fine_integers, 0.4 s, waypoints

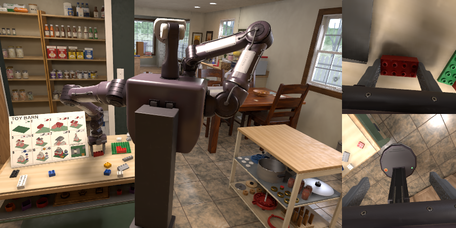R 306 -34 447, 0 0 -100, 0 -100 0, 110. L 373 533 30, 0 0 -100, 69 -72 0, 62. Base. Camera -807 -198 789, 92 20 -33, 23 -97 5
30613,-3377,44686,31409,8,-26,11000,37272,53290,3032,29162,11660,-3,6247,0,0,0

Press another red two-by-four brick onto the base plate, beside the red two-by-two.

30656,-3375,44666,31417,6,-15,11000,40187,51269,6598,29208,11472,33,5294,66,-34,-5
